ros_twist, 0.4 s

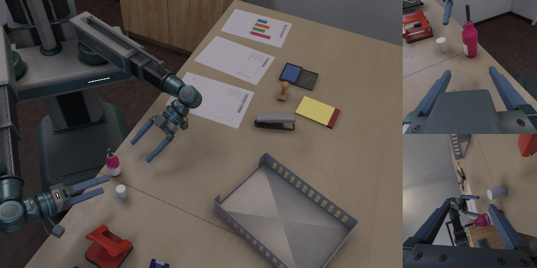R 701 87 114, -25 94 -25, -21 -30 -93, 80. L 565 230 49, 28 -80 -52, -94 -33 1, 80. Camera 1279 150 1009, -58 24 -78, 34 94 3

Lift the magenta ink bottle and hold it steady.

right_twist: {linear: {x: -0.001, y: 0.001, z: -0.002}, angular: {x: 0.00, y: 0.00, z: 0.00}}
right_gripper: {position: 0.080}
left_twist: {linear: {x: 0.013, y: -0.042, z: 0.002}, angular: {x: 0.00, y: 0.00, z: -0.04}}
left_gripper: {position: 0.080}
